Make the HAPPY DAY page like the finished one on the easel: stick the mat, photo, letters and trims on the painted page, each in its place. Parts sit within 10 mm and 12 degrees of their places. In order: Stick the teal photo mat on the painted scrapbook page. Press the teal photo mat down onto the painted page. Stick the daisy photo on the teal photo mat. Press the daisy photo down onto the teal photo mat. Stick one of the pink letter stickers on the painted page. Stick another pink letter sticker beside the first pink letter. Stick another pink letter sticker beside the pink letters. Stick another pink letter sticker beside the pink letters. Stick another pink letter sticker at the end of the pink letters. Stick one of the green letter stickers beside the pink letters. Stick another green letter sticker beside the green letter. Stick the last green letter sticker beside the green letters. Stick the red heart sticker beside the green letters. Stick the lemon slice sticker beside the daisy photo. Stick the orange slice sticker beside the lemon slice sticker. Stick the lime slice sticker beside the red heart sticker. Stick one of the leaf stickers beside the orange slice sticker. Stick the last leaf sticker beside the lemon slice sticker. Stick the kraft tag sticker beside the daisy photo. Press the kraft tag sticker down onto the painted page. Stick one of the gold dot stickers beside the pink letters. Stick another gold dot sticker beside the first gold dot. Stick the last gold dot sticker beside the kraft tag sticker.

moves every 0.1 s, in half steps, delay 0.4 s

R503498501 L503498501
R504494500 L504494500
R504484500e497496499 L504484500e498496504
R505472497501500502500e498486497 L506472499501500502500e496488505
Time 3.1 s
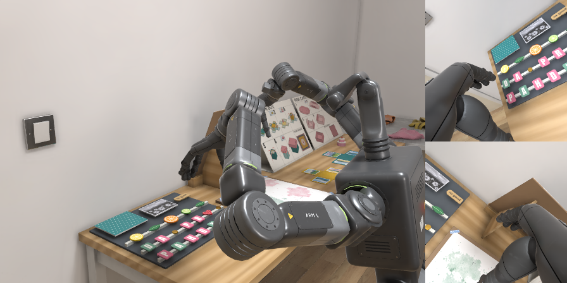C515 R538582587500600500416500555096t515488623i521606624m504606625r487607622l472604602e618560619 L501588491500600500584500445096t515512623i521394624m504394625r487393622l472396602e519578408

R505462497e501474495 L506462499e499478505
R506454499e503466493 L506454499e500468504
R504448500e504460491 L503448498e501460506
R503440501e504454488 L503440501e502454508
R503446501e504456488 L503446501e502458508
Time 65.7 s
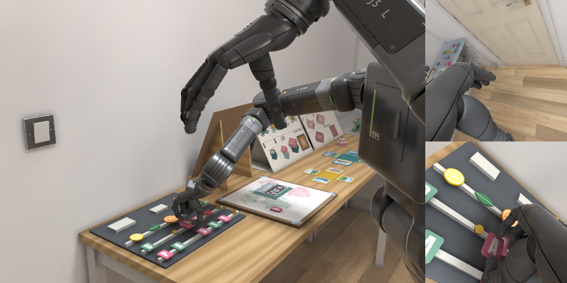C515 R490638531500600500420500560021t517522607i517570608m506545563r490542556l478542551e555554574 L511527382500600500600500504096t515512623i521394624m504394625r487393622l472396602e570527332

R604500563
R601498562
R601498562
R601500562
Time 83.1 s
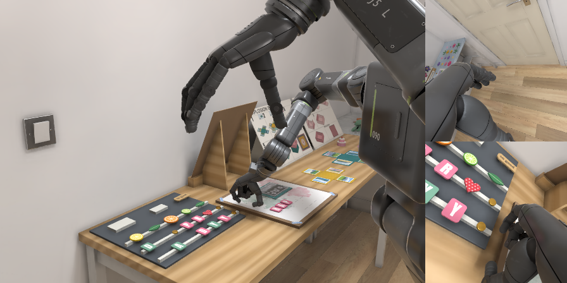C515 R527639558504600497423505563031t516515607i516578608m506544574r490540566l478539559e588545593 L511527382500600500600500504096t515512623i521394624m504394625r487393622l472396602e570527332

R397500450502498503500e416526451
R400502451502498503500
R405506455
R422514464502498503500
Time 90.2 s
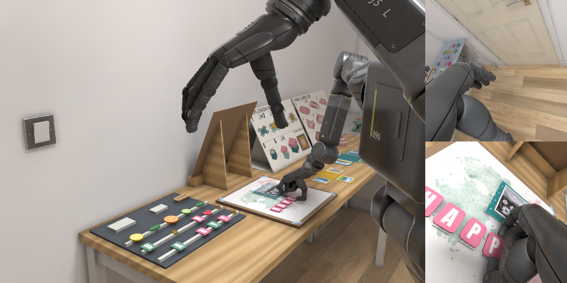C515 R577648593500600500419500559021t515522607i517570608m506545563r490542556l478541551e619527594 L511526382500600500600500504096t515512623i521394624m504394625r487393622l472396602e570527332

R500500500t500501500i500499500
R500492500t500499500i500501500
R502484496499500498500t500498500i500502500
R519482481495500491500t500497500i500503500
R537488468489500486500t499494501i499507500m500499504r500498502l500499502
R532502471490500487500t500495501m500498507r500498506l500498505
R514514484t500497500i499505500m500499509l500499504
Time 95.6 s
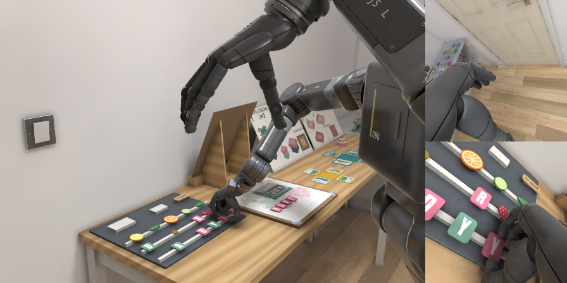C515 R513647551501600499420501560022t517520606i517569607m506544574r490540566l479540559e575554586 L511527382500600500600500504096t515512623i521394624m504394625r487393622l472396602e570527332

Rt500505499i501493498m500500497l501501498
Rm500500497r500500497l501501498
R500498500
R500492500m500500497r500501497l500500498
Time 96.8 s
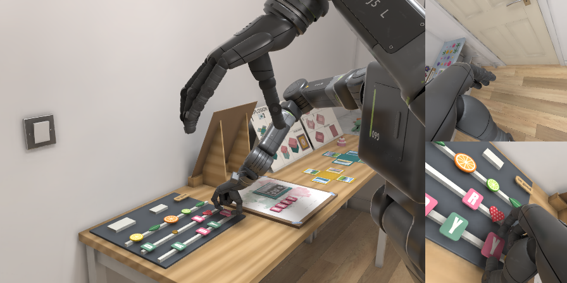C515 R518640554501600500420501560021t517521607i517569608m506545563r490542557l478541551e582549590 L511527382500600500600500504096t515512623i521394624m504394625r487393622l472396602e570527332

R592496566
R591498564
R588498564
R589500565e566450497
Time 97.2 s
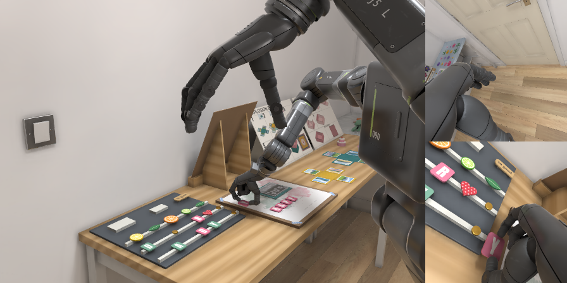C515 R535638567501600499420501560021t517521607i517569608m506545563r490542556l478541551e598539595 L511527382500600500600500504096t515512623i521394624m504394625r487393622l472396602e570527332

R589500565e561454493
R589500565500502500500
R591502564
R588504564
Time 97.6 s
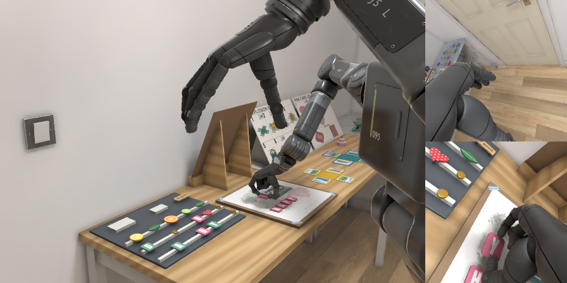C515 R553638579501600499420501560021t517521607i517569608m506545563r490542556l478541551e611528595 L511527382500600500600500504096t515512623i521394624m504394625r487393622l472396602e570527332

R585506563
R572512552
R554520539
R530524522
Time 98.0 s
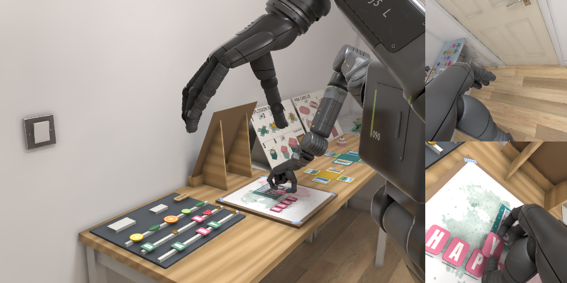C515 R571639592500600499421501561021t517521607i517569608m506545563r490542556l478541551e622521593 L511526382500600500600500504096t515512623i521394624m504394625r487393622l472396602e570527332

R512522509
R500512500
hold
hold
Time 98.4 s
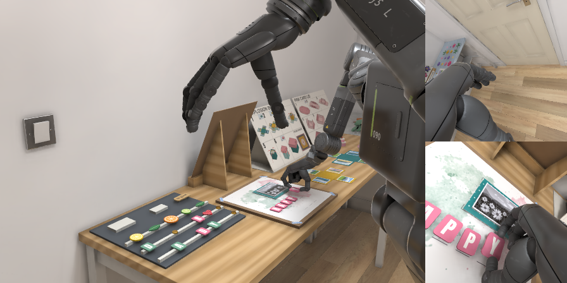C515 R582642601500600499421501561021t517521607i517569608m506545563r490542556l478541551e627521592 L511526382500600500600500504096t515512623i521394624m504394625r487393622l472396602e570527332

hold
hold
hold
R496498498
hold
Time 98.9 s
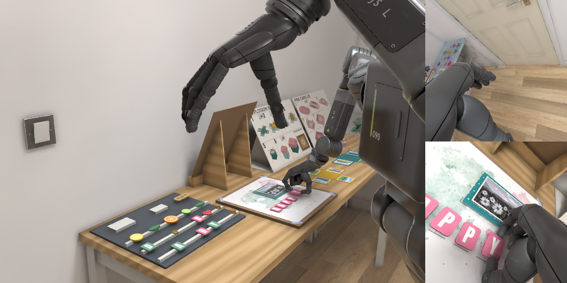C515 R583644601501600499421501561021t517521607i517569608m506545563r490542556l478541551e626522592 L511526382500600500600500504096t515512623i521394624m504394625r487393622l472396602e570527332

hold
hold
R498512497
R498524497500498500500
R496524498
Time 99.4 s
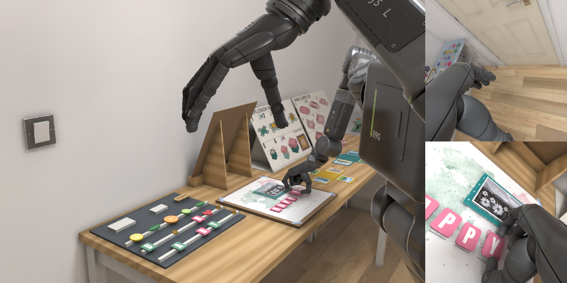C515 R582644601501600499421501561021t517521607i517569608m506545563r490542556l478541551e626522593 L511526382500600500600500504096t515512623i521394624m504394625r487393622l472396602e570527332

R497512499
R499504498
hold
hold
hold
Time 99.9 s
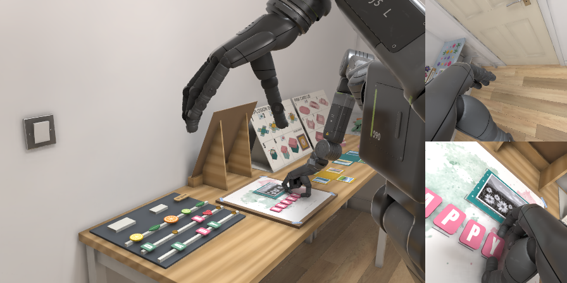C515 R582648601500600499420501560021t517521607i517570608m506545563r490542556l478541551e623525593 L511526382500600500600500504096t515512623i521394624m504394625r487393622l472396602e570527332

R499500498t500502499i501497499
R499498498t500501500i500499500
R499490498t500499500i500501500
R502482496t500498500i500502500
R520482483495500491500t500497500i500503500
R537488468489500486500t499494501i499507500m500499504r500498502l500499502
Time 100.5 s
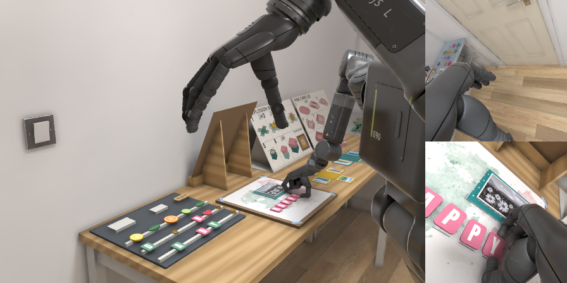C515 R582648601500600499420501560021t517522607i517570608m506545563r490542556l478541551e623525593 L511526382500600500600500504096t515512623i521394624m504394625r487393622l472396602e570527332

R533502473i499507500m500498507r500498506l500498505
R513514487497500495500t499497500m500498508l500499504
R501514497m500500506
Rm500501505r500500502l501500502
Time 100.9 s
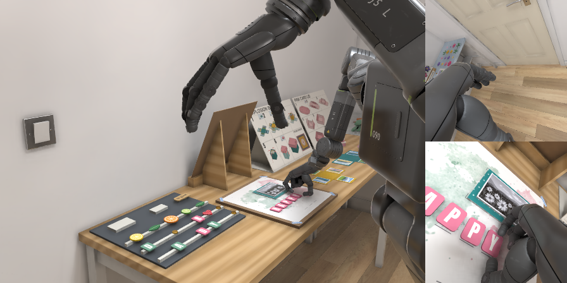C515 R586645598505600496420507560026t516518607i517573608m506545563r490542556l478541551e626522592 L511526382500600500600500505096t515512623i521394624m504394625r487393622l472396602e570527332

Rr500500502
Rm500500502
R498492497i499503502r500500502l500500502
R493478493r500500502
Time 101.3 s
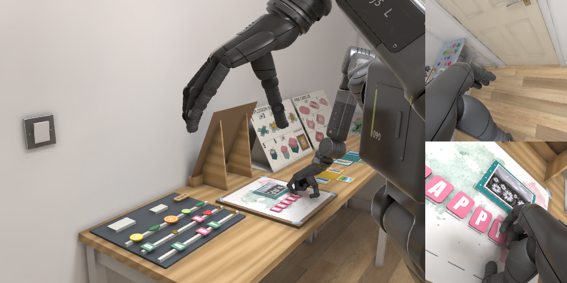C515 R588647596507600495421509560030t515515607i516577606m506543572r490540562l478540556e625523593 L511526382500600500600500504096t515512623i521394624m504394625r487393622l472396602e570527332

R471466480i499503502r500500502l500500502
R449462466500500500500i500499500
R424468448501500502500r500500501
R408480434l501499501
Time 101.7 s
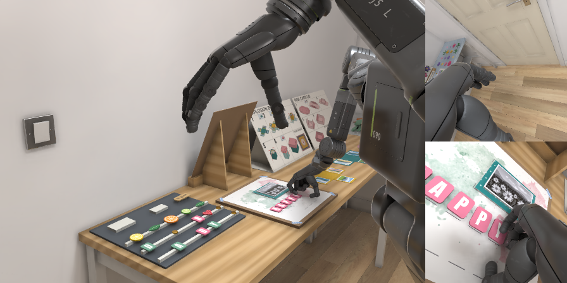C515 R588645596507600495421509560031t515515607i516579608m506544574r490540564l478540558e626521592 L511526382500600500600500504096t515512623i521394624m504394625r487393622l472396602e570527332

R400488428
R399494426501500502500
R398496429
R400496428
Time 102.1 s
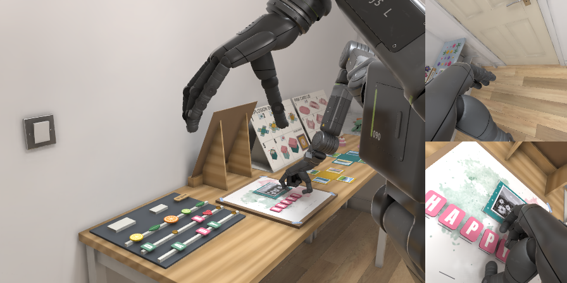C515 R575639587506600495421508560031t515515607i516578608m506544574r490540566l478539559e621520593 L511526382500600500600500505096t515512623i521394624m504394625r487393622l472396602e570527332

R398496429501500502500
R400496428
R401498429501500502500
R400498428501500502500
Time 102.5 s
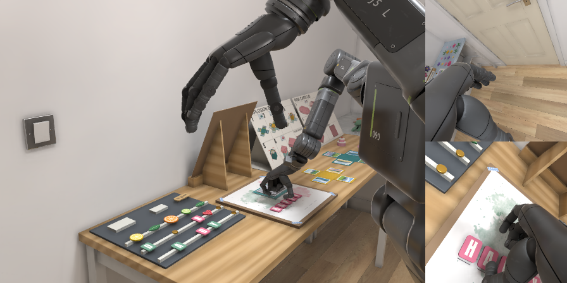C515 R555639573506600495421507560031t515515607i516578608m506544574r490540566l479539560e610529595 L511526382500600500600500504096t515512623i521394624m504394625r487393622l472396602e570527332

R398498429502500503500
R398498429
R401498429e403550461
R402500428501500502500
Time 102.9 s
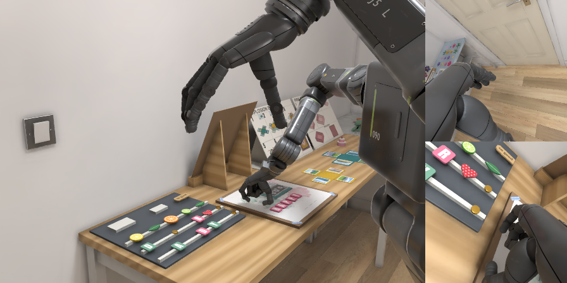C515 R536639559505600496420506560031t515515607i516578608m506544574r490540566l479539560e595542594 L511527382500600500600500504096t515512623i521394624m504394625r487393622l472396602e570527332

R400498428
R401500429501500502500
R402498431502500503500
R403498430
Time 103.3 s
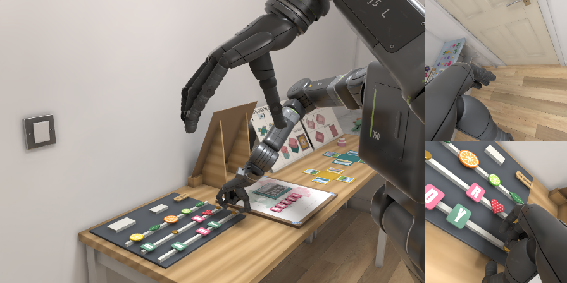C515 R516639545504600497420505560031t515515607i516578608m506544574r490540566l479539560e577552587 L511527382500600500600500504096t515512623i521394624m504394625r487393622l472396602e570527332

R403500430e419524425
R402500428501500502500e421518420
R401500429502500503500e425518412
R403500430e435518409
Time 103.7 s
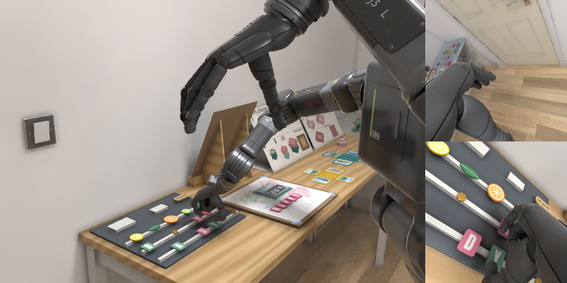C515 R496639531503600498420504560031t515515607i516578608m506544574r490540566l479539560e560560575 L511527382500600500600500504096t515512623i521394624m504394625r487393622l472396602e570527332

R405502432502500503500e438516402
R411506435e446514400
R426514447e458514408
R446516461
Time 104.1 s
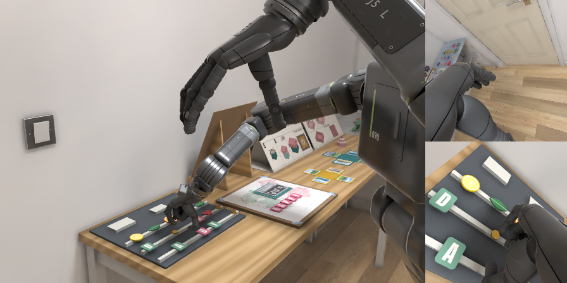C515 R476639517502600499420502561031t515515607i516578608m506544574r490540566l479539560e546564558 L510527382500600500600500504096t515512623i521394624m504394625r487393622l472396602e570527332

R471520480
R489518493
hold
hold
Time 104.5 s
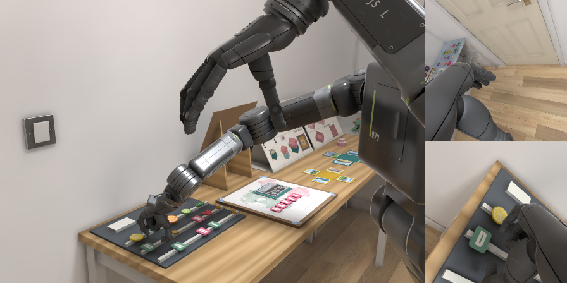C515 R461642506502600499420502561031t515515607i516578608m506544574r490540566l479539560e537566541 L510527382500600500600500504096t515512623i521394624m504394625r487393622l472396602e570527332

R502498503501500502500
hold
hold
R500506504t501505499i501495499
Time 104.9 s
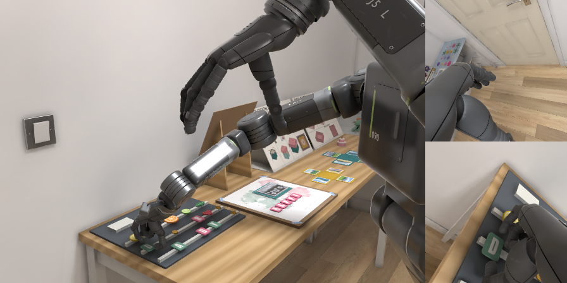C515 R459644505501600499420501560031t515515607i516578608m506544574r490540566l479539560e536568537 L511527382500600500600500504096t515512623i521394624m504394625r487393622l472396602e570527332

R500512507
R501512506i501495500
Rt501504500i501495501
hold
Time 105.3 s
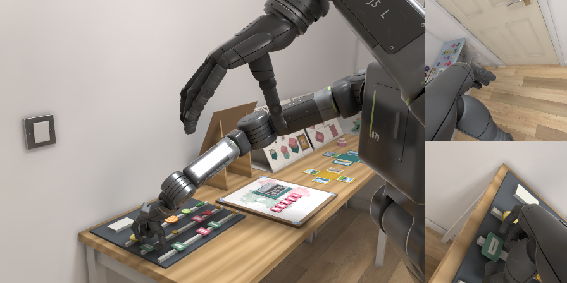C515 R459645505501600500420501560029t516516607i516577608m506544574r490540566l479539560e536568537 L511527382500600500600500504096t515512623i521394624m504394625r487393622l472396602e570527332

Ri500495500
Rt500498500i500499499
Rt500500499i500497498m500500499r500500499l500500499
Rt500502499i501496498m500500497r500500497l500500497
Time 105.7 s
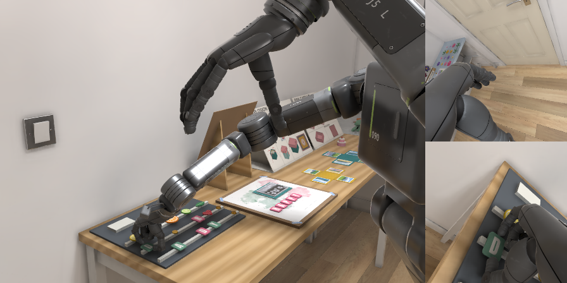C515 R459647506501600500420501560021t517521607i517571608m506544574r490540566l479539560e537569537 L511527382500600500600500504096t515512623i521394624m504394625r487393622l472396602e570527332

Ri501495499l501500497
Rt500504499m500500497r500500497
Ri501494499m500500497r500500497l501501497
Rt500504499i501493498m500500497
Rm500500497r500500497
Rm500500497r500501497l500500498
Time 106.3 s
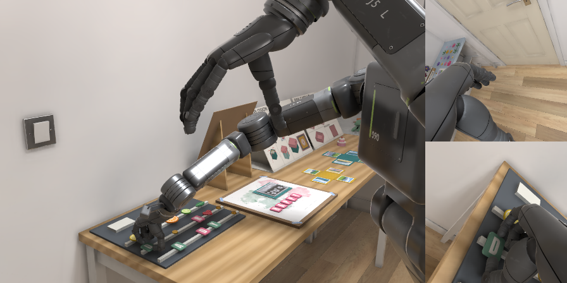C515 R459647506501600500420501560020t517521606i517570608m506544571r490540563l479539557e537569537 L511527382500600500600500504096t515512623i521394624m504394625r487393622l472396602e570527332

R501498502
R501492502m500500497r500501497l500501498
R505484504
R519470512
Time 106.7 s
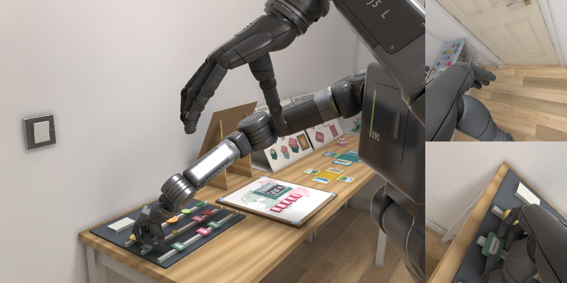C515 R459646506501600500420501560020t517522607i517570608m506544567r490540560l479540554e537569537 L511527382500600500600500504096t515512623i521394624m504394625r487393622l472396602e570527332

R537462522m500501498r500501499l500501499
R563464539
R588476552e541480594
R603486561r499501499e552482597
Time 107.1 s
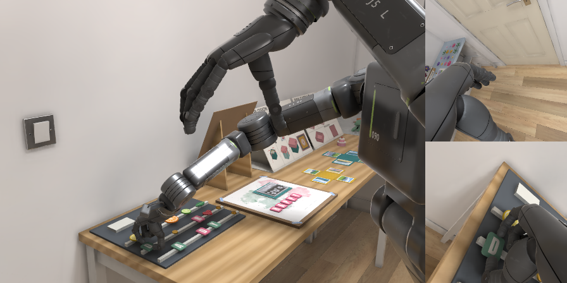C515 R459645506501600500420501560020t517522607i517570608m506544565r490541557l479541552e537568540 L510527382500600500600500504096t515512623i521394624m504394625r487393622l472396602e570527332

R607492564e559482593
R606496562e564486585
R608498563e568484580
R607498561e572482576
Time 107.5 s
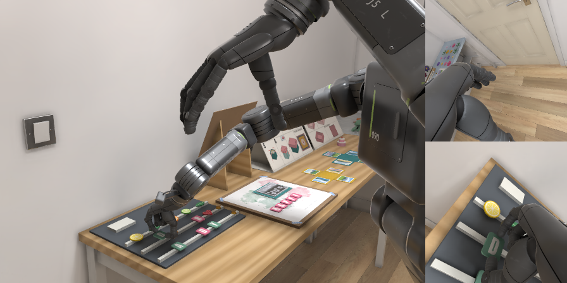C515 R472639514500600500420500560021t517522607i517570608m506545563r490542557l478541551e545564557 L511527382500600500600500504096t515512623i521394624m504394625r487393622l472396602e570527332

R607498561e575478569
R607498561e577474565
R606498562e579468560
R606500562
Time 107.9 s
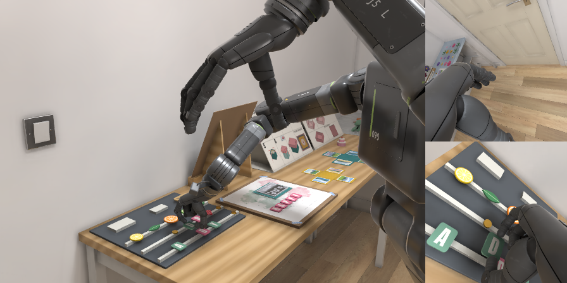C515 R493638526500600500420500560021t517522607i517570608m506545563r489542556l478542551e558561573 L511527382500600500600500504096t515512623i521394624m504394625r487393622l472396602e570527332

R606498562
R607500561
R606498559
R606500559
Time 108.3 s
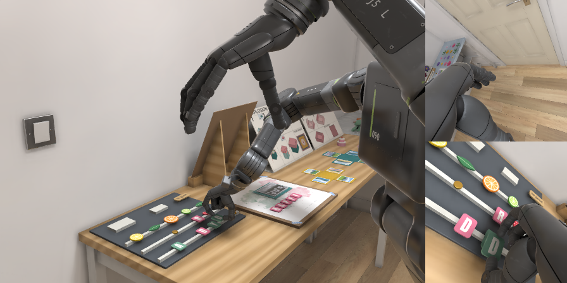C515 R513638538500600500420500560021t517522607i517570608m506545563r489542556l478542551e573555585 L511527382500600500600500504096t515512623i521394624m504394625r487393622l472396602e570527332

R605500560
R605500560
R605500560
R605502560
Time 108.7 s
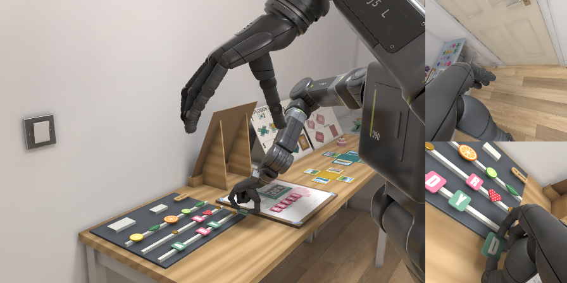C515 R534638550500600500420500560021t517522607i517570608m506545563r489542556l478542551e591546593 L511527382500600500600500504096t515512623i521394624m504394625r487393622l472396602e570527332

R604502559
R604504559e555444497
R602506560e544450495
R587512550e527470495
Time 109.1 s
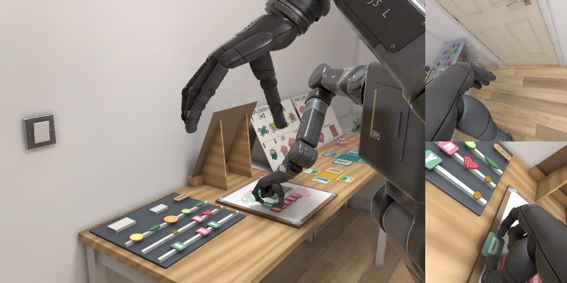C515 R558638563500600500420500560021t517522607i517570608m506545563r489542556l478542551e605534595 L511527382500600500600500504096t515512623i521394624m504394625r487393622l472396602e570527332

R568518538
R539524521
R515522509
R501514502
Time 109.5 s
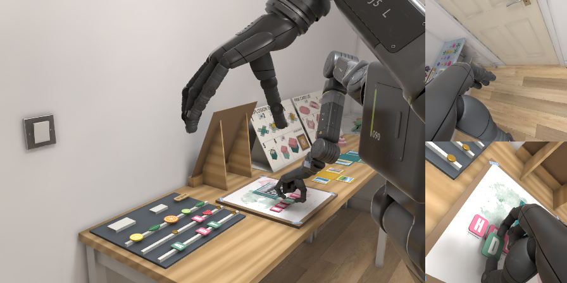C515 R577640574500600500420500560021t517522607i517570608m506545563r489542556l478542551e613524595 L511526382500600500600500504096t515512623i521394624m504394625r487393622l472396602e570527332

hold
hold
hold
R498512497
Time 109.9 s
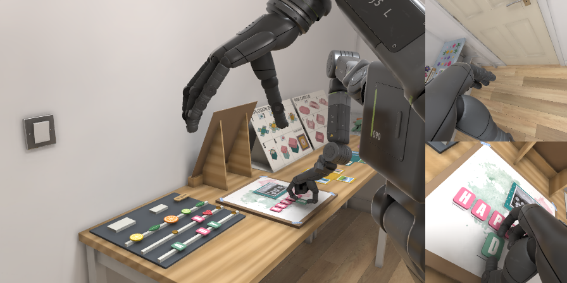C515 R583644578500600500420501560021t517522607i517570608m506545563r489542556l478542551e612526595 L511526382500600500600500504096t515512623i521394624m504394625r487393622l472396602e570527332

R497524495500498500500
R498522497
R497512499500498500500
hold
hold
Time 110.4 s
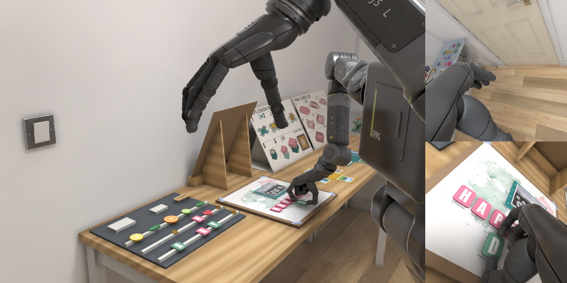C515 R582647577500600500420501560021t517522607i517570608m506545563r489542556l478542551e610528595 L511526382500600500600500504096t515512623i521394624m504394625r487393622l472396602e570527332

hold
hold
R497500499t500502499i500497499
R497498499t500501500i500499500
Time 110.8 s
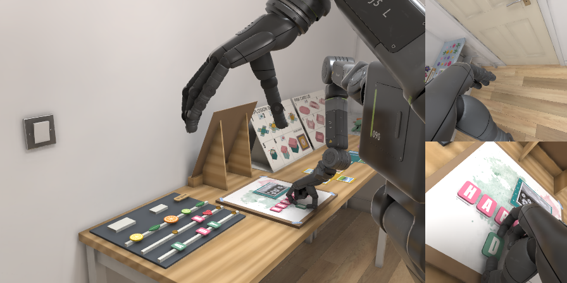C515 R582648577500600499420501559021t517522607i517570608m506545563r489542556l478542551e609530595 L511526382500600500600500504096t515512623i521394624m504394625r487393622l472396602e570527332

R497490499t500499500i500501500
R501482497t500498500i500502500
R520482483495500491500t500497500i500503500
R540488469489500486500t499494500i499507500m500499503r500499502l500499502
R533504473490500487500i499507499m500499507r501497503l501497503
R516516488t499497500m500498507r500498506l501498505
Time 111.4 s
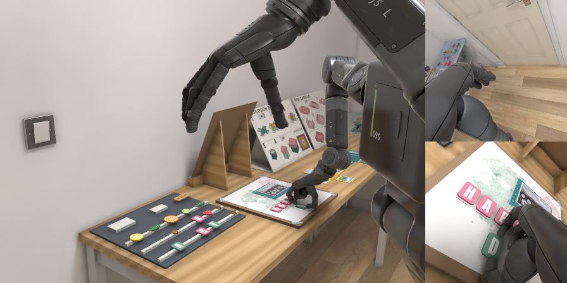C515 R582646577500600499420501559022t517521607i517570608m506545563r489542556l478542551e610528595 L511526382500600500600500504096t515512623i521394624m504394625r487393622l472396602e570527332

Ri499502500m500500506r500499504l500500504
R500506500m500500505r500500503l500500503
Ri499502502r500500502l501499502
R500502500r500500502l501499503
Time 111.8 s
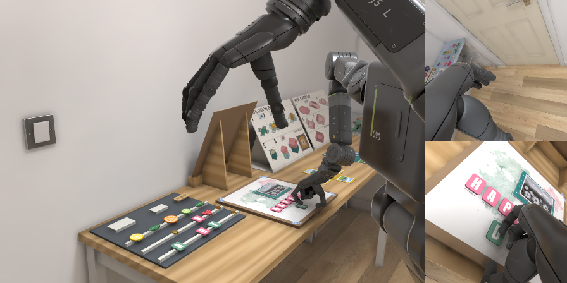C515 R588647572507600494420509559030t516515607i516577607m506543569r490540560l479539554e611527595 L511526382500600500600500504096t515512623i521394624m504394625r487393622l472396602e570527332

R499490498i499503503r500500502
R495478496r500500502
R476466487r500500502
R452462471501500502500i500499499
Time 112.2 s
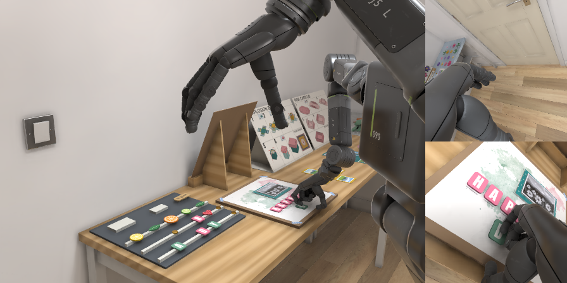C515 R588647572507600494420509559030t516515607i516577606m506543574r490540563l479538558e611527595 L511527382500600500600500504096t515512623i521394624m504394625r487393622l472396602e570527332

R426468456
R409478443
R401488438503500501500
R400494439
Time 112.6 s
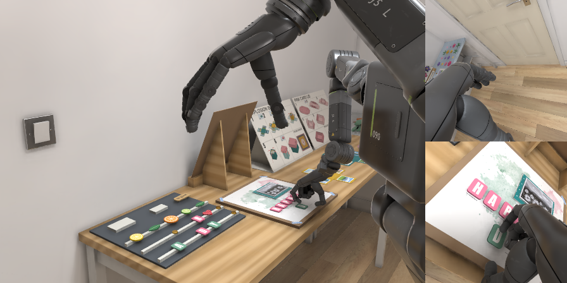C515 R584642570507600494420509559031t516515607i516579609m506543574r490540566l479539560e613524595 L511526382500600500600500504096t515512623i521394624m504394625r487393622l472396602e570527332

R399496438501500502500
R400496439501500502500
R401498438502500503500
R401498438
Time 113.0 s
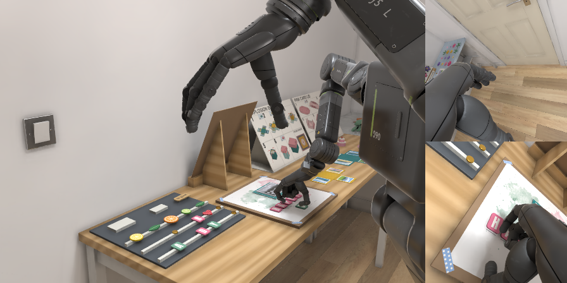C515 R566639559506600496420508559031t516515607i516578608m506543574r490540566l479539560e606532595 L511526382500600500600500504096t515512623i521394624m504394625r487393622l472396602e570527332

R400498437e416560474
R401498438501500502500e412552467
R401500438502500503500
R401500438
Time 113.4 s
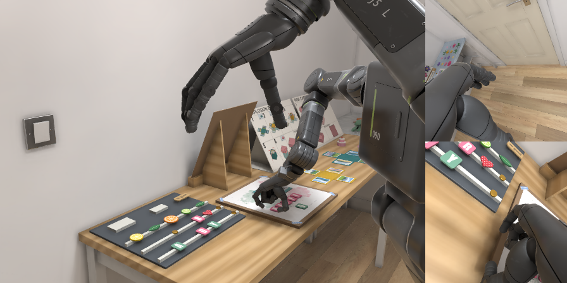C515 R544638545505600496420506559031t516515607i516578608m506543574r490540566l479539560e593546593 L511527382500600500600500504096t515512623i521394624m504394625r487393622l472396602e570527332

R401498438
R401498438501500502500
R401500438502500503500e421530440
R403500440e424524436
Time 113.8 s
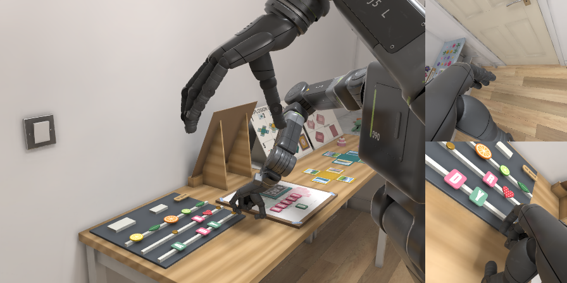C515 R527639535504600497420505559031t516515607i516578608m506543574r490540566l479539560e576556586 L511527382500600500600500504096t515512623i521394624m504394625r487393622l472396602e570527332

R403500440502500503500e426520433
R403502440e433520428
R405504441502500503500e438518425
R409506443e445516426
